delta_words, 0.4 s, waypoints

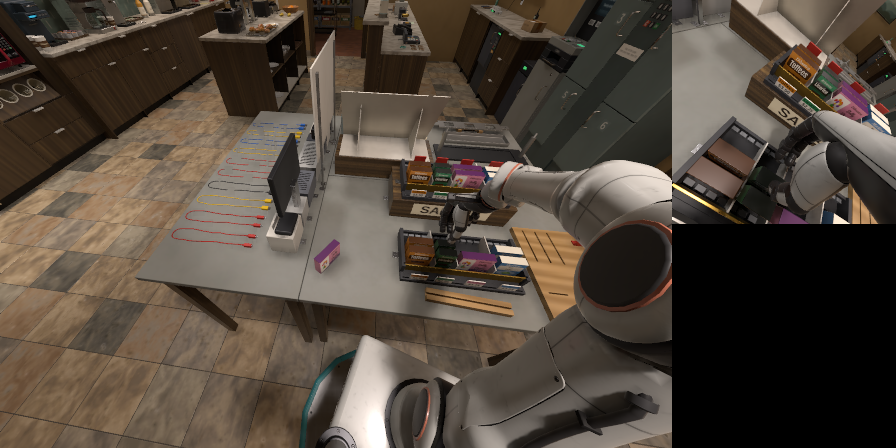R 382 606 453, -2 97 -22, 13 22 97, 36, tips 21 38 176, 34 95 178, 9 95 178, -14 57 93, -30 56 84. Base. Camera 712, 0 77 63, 100 0 0

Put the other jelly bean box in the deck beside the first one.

R left 55 up 29 near 5 tipaway 2 ccw 8 open 9t500495500i500504500m500504500r500499499l500500500 B500500500
